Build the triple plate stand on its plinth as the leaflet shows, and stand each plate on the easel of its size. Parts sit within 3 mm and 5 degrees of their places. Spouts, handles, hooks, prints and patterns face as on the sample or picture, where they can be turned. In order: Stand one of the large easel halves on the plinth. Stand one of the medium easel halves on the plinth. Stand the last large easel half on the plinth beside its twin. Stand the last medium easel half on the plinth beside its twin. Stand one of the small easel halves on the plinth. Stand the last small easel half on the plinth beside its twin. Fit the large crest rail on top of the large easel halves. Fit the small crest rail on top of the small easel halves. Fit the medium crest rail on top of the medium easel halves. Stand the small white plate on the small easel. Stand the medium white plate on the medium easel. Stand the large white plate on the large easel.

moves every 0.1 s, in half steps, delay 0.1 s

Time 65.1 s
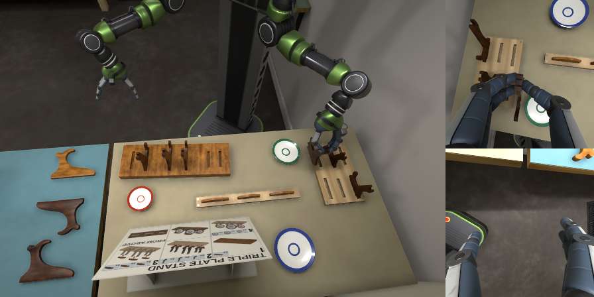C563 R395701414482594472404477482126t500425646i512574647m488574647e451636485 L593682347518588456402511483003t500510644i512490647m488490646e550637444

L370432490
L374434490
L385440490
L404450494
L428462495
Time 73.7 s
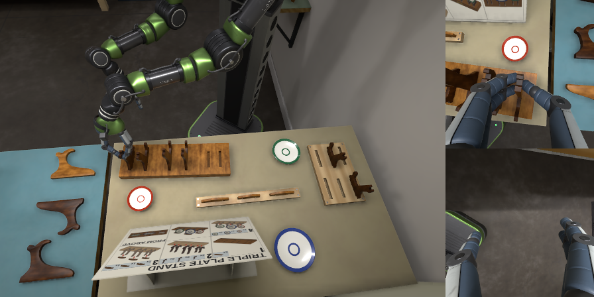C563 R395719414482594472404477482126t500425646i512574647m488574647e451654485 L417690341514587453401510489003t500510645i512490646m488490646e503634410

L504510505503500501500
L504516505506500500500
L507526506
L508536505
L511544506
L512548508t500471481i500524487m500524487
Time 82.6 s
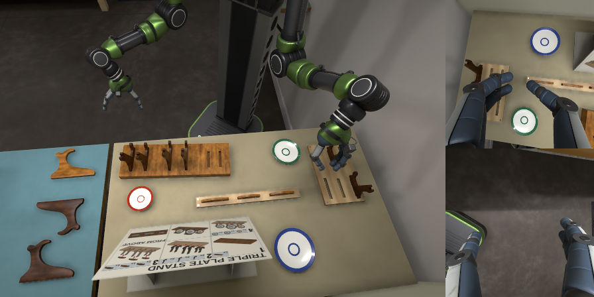C563 R395718414482594472404477482126t500425646i512574647m488574647e451654485 L589665323515588455401509485022t500520645i512481647m488480647e562653421

L665506484
L663522485
L655548486
L641572487
L618604489
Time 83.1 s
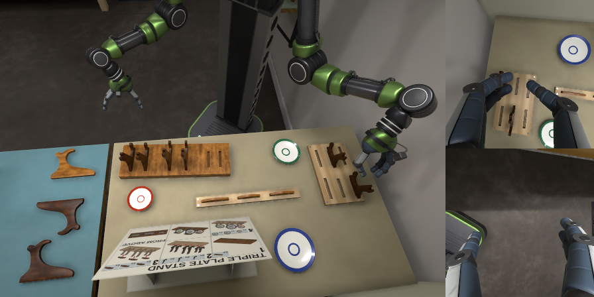C563 R395718414482594472404477482126t500425646i512574647m488574647e451654485 L618667320516588455402509484022t500520645i512481647m488480647e577648410

L591626493
L559636497
L532630501
L513608501
L503580503
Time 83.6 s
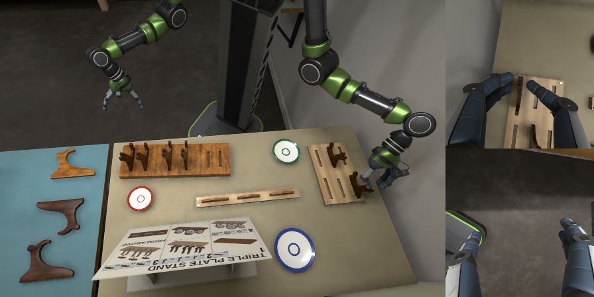C563 R395718414482594472404477482126t500425646i512574647m488574647e451654485 L637693318516588455402509484022t500520645i512481647m488480647e585645407

L499546503
hold
hold
L499500503
hold
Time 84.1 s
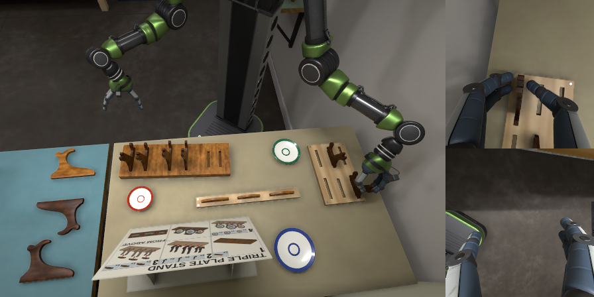C563 R395718414482594472404477482126t500425646i512574647m488574647e451654485 L637702318516588455402510484022t500520645i512481647m488480647e585645407

hold
Lt500495500i500506499m500506499
hold
Li500506499
Lt500495500i500505500m500505500
Lt500495500i500505500m500504500
Li500504500m500504500
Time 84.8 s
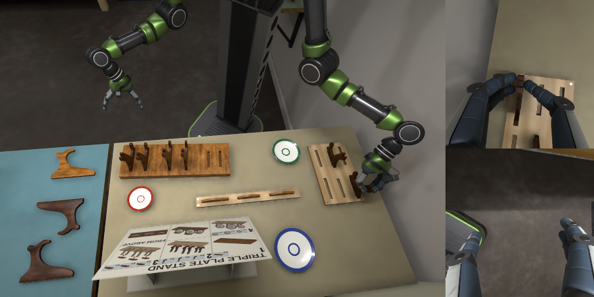C563 R395718414482594472404477482126t500425646i512574647m488574647e451654485 L637702318516588455402510484011t500515645i512487646m488486646e585645407

L499498503t500501500i500501500m500505500
Lt500494497i500505498m500504498
Lt500482491i500514494m500512494
Lt500471483i500522489m500520489
L499490503t500470481i500524487m500522488
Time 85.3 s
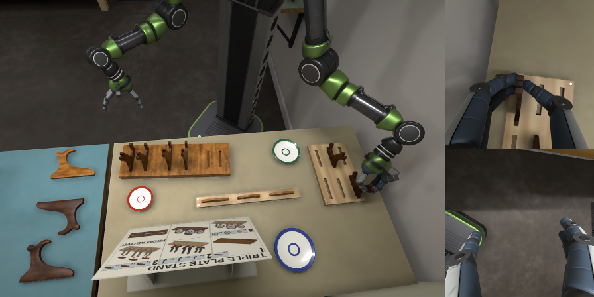C563 R395718414482594472404477482126t500425646i512574647m488574647e451654485 L637702318516588455402510484005t500512645i512490646m488490646e585645407

L499474503t500472483
L482460503503500501500m500523488
L454454503507500502500t500473484
L417458508509500501500
L387466517
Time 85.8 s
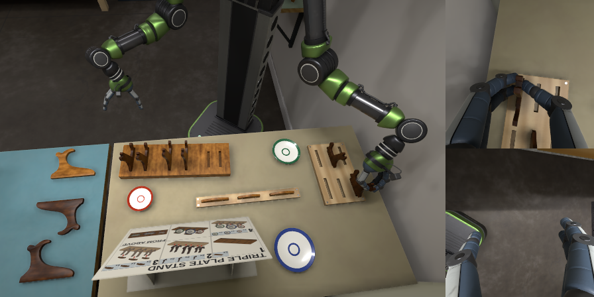C563 R395718414482594472404477482126t500425646i512574647m488574647e451654485 L635697318516589456402510484003t500510644i512490646m488490646e583645407

L376472528
L377476536497500499500
L398478537494500500500
L422482532492500501500
L451488523494500500500
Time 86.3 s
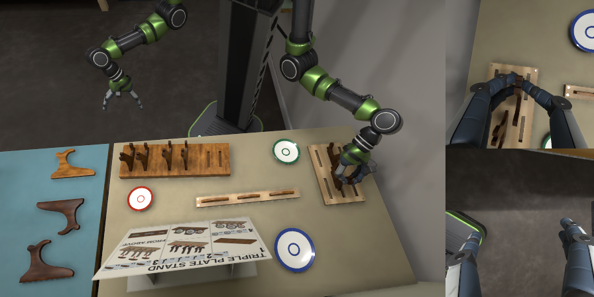C563 R395718414482594472404477482126t500425646i512574647m488574647e451654485 L612692322517589458402511484003t500510644i512490646m488490646e569651417

hold
hold
L499498503
hold
hold
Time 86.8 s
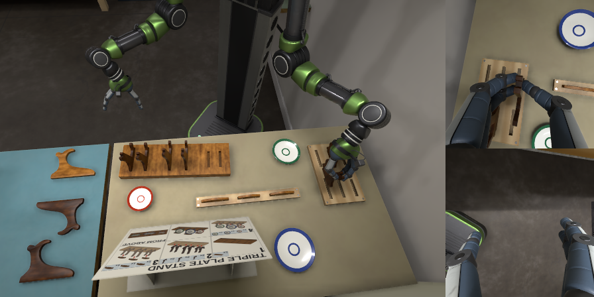C563 R395718414482594472404477482126t500425646i512574647m488574647e451654485 L606690325517588456402510484003t500510644i512490646m488490646e565653422

hold
hold
L499498503
L497500503
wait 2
Lt500474485i500525487
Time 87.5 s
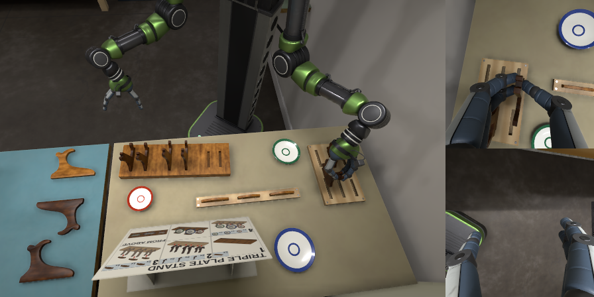C563 R395718414482594472404477482126t500425646i512574647m488574647e451654485 L606690325517588456402510484003t500510644i512490646m488490646e565653422

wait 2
R501494502 L501492502
R501482502e500484500 L501480502e500484500
R501462502e500466500 L501460502e500466500
R501444502e500450500 L501444502e500450500
R499434503e500444500 L501434502e502444499
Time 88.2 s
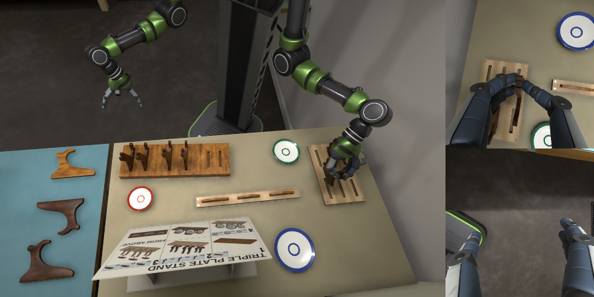C563 R395716414482594472404477482126t500425646i512574647m488574647e451652485 L606688325517588456402510484003t500510644i512490646m488490646e565651422

R499436503e499444498 L500434504e502444499
R499444503e499444498 L499442503e500444500
R501460502e497448499 L499458503e499448503
hold
hold
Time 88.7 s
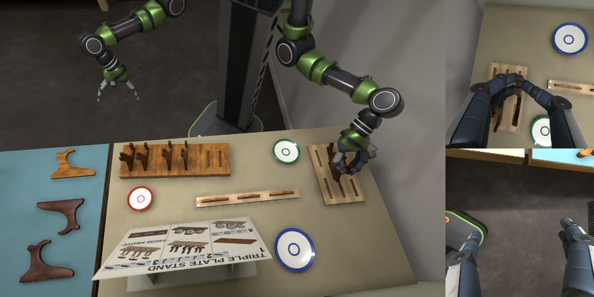C563 R395704414482594472404477482126t500425646i512574647m488574647e451641485 L606676325517588456402510484003t500510644i512490646m488490646e565640422

hold
hold
L483500506
L463504510
R499498503 L427510517498502501500
L397512522
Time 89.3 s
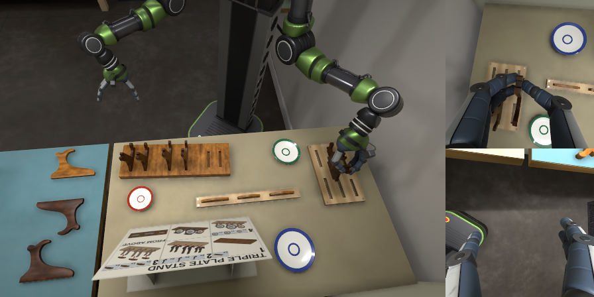C563 R395703414482594472404477482126t500425646i512574647m488574647e451639485 L605675325517588456402510484003t500510644i512490646m488490646e564638423

L370516528
L356518531498502501500t500475486i500525486m500524487
L348520532498504501500
L346522533
L344522534498504501500
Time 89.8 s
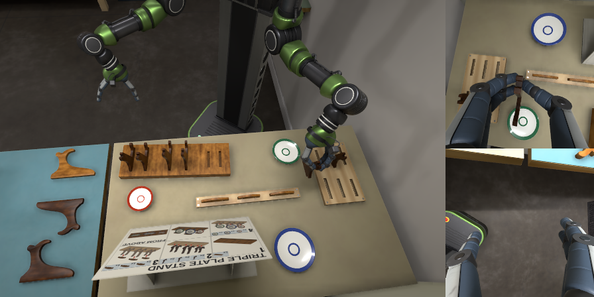C563 R395703414482594472404477482126t500425646i512574647m488574647e451639485 L579679330516588455402510485003t500510644i512490646m488490646e555640437

L346522533498504501500
L346522533
L346522533498504501500
L346522533496504501500
L345522531
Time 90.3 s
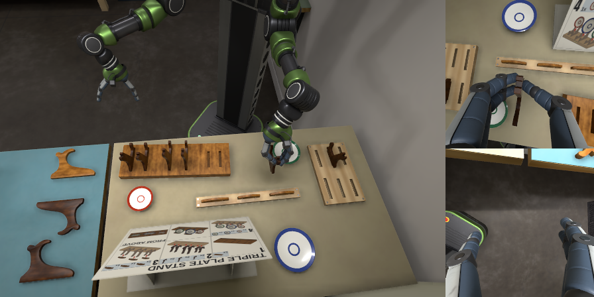C563 R395703414482594472404477482126t500425646i512574647m488574647e451639485 L548684336516587454401511487003t500510644i512490646m488490646e555639450

L346524533497504503500
L347524530499504503500
L355526530499504503500
L369524526498504501500
L401526521
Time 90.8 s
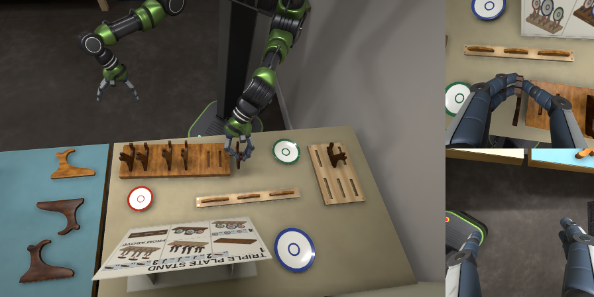C563 R395703414482594472404477482126t500425646i512574647m488574647e451639485 L520688341515587452401510488003t500510644i512490646m488490646e561639450

L435526514
L469518508
hold
L499502503
L501500502501502502500
